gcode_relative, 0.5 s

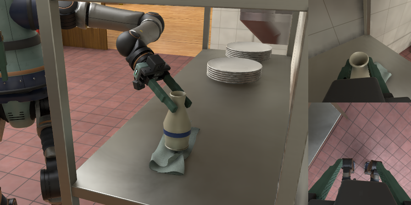R 408 43 172, 0 0 -100, 0 -100 0, 80. L 562 493 124, 79 40 -47, 45 -89 0, 34. Camera 1262 288 432, -90 19 -38, 20 98 0

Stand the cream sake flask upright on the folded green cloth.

T2 G91 G1 X0.0 Y0.2 Z-9.4 A0.0 B0.0 C0.0 S0.2
